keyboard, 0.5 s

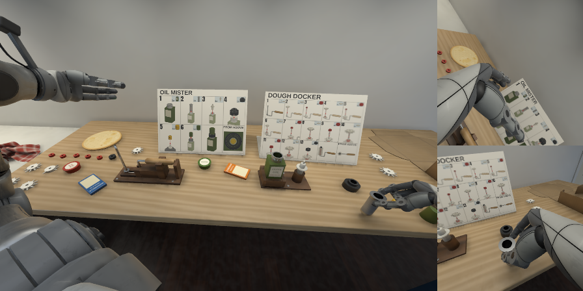R 468 399 281, -47 78 41, 66 1 75, 12, tips 15 31 134, 16 71 135, 7 48 70, -11 45 62. L -299 130 471, 75 24 62, 66 -32 -68, 104, tips 9 10 133, 25 -112 135, 6 -113 135, -11 -113 131. Base. Camera 488, 0 59 81, 100 0 0

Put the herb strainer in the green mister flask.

R> a62 r51 w54 k4 q11 j2 x12 thumb 1 4 -1 index 1 -5 -1 middle 0 0 -1 ring 0 1 0
